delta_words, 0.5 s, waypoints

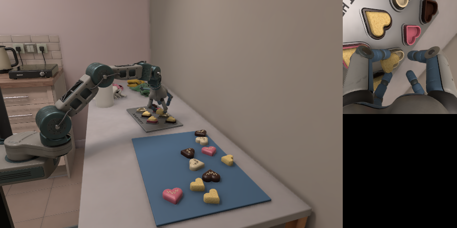R -50 433 1270, 18 87 46, 88 -35 32, 59, tips 0 -42 157, 37 0 156, 0 36 156, -41 0 157. Base. Camera 517, 0 35 94, 100 -1 0

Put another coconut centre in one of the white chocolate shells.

R right 9 down 2 away 10 tipaway 0 close 15t500503499i500500500m500500500r506500498 B500500500
